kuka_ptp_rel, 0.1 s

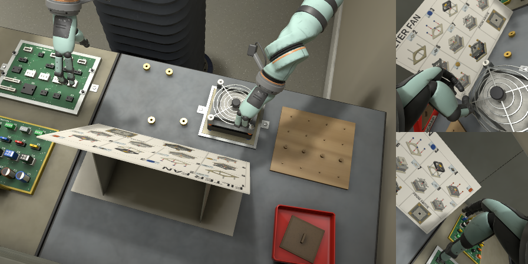R joints 122 25 -119 104 -126 59 -81, 462 15 244, 0 0 -100, 100 0 0, 81, tips 13 -10 103, 18 89 104, 3 90 105. L joints 14 75 -31 101 83 -44 13, 434 398 101, 0 -1 -100, -93 37 0, 5, tips 15 -26 91, 16 -49 91, 6 -37 58. Torso joints 375. Base. Camera 841 386 933, -38 -10 -92, -25 97 0

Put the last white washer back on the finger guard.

R: PTP_REL {A1 0.01, A2 0.05, A3 -0.01, A4 0.09, A5 -0.06, A6 0.00, A7 0.07}
L: PTP_REL {A1 0.16, A2 -0.05, A3 0.01, A4 -0.49, A5 0.57, A6 -0.04, A7 -0.69}
L: GRIP(1.5)
